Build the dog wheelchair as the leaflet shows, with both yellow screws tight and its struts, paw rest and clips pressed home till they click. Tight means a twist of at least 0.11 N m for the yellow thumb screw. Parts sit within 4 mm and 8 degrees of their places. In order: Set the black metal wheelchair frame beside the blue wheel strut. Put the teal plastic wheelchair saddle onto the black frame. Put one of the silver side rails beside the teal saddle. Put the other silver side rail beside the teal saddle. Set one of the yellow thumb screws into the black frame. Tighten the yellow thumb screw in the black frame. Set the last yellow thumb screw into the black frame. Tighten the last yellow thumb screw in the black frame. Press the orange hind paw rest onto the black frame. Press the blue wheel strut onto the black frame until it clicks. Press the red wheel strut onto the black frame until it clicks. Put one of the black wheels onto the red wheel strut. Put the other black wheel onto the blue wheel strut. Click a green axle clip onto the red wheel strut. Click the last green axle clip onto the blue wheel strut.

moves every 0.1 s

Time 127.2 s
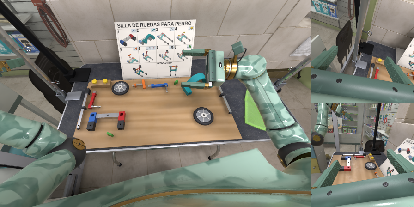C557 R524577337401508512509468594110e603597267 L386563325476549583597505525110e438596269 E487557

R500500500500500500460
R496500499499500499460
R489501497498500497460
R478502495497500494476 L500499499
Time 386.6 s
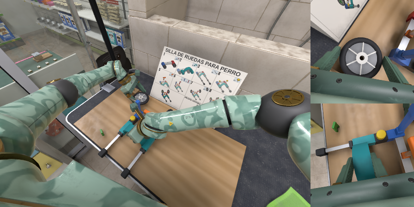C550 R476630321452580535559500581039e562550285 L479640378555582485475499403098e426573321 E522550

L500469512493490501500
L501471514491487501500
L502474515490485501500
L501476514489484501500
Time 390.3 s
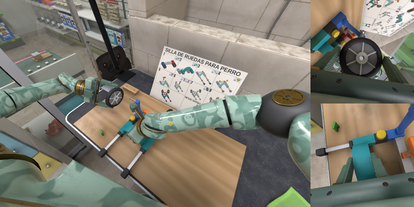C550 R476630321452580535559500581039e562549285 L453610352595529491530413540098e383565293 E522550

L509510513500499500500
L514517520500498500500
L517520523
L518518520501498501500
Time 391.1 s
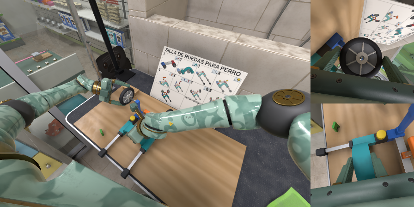C550 R476630321452580535559500581039e562549285 L464621364595530493530413540098e398577302 E522550

hold
hold
hold
L501499499
L502499498
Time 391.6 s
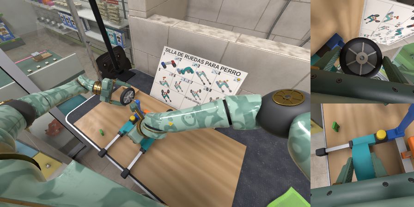C550 R476630321452580535559500581039e562549285 L464621364595530494530413540098e398577302 E522550

L503499497
L504499496
L504499497
L504499497
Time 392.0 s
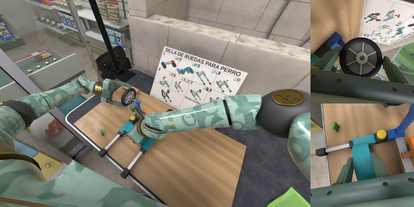C550 R476630321452580535559500581039e562549285 L466621363595530493530413540098e397577302 E522550

L504499497
L504499496
L504499496
L504499496
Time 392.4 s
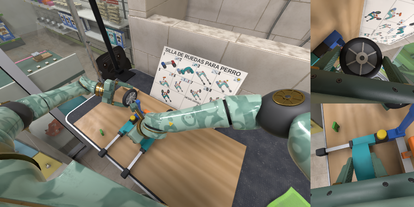C550 R476630321452580535559500581039e562549285 L468621362595530494530413540098e396577301 E522550

L504499497
L505499497
L505499497
L505499496
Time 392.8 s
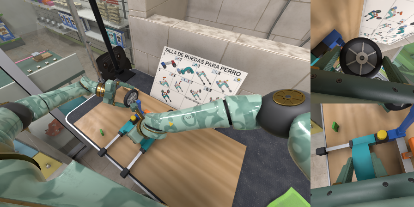C550 R476630321452580535560500580039e562549285 L469621361595530494529413540098e396577300 E522550

L505500495
R500500500500500500500 L499500500
hold
L498499501
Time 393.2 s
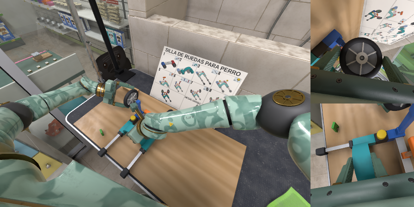C550 R476630321452580536560500580039e562550285 L469621361595530493530413540098e396578300 E522550

hold
hold
hold
R500499499
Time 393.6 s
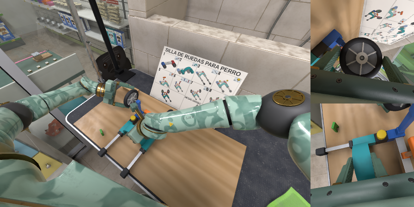C550 R476630321452580536560500580039e562550285 L469621361595530494530413540098e396578300 E522550

L502499498
L503499497
L504499496
L504499496
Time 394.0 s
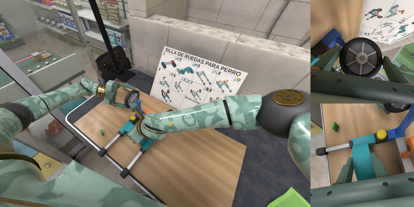C550 R476630321452580536560500580039e562549285 L471621360595530494530413540098e396578300 E522550

L504499496
L505499496
L505499496
L504499497
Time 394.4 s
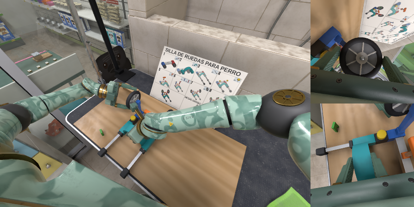C550 R476630321452580536560500580039e562549285 L473621358595530494530413540098e395578299 E522550

L504499497
L503499497
hold
hold
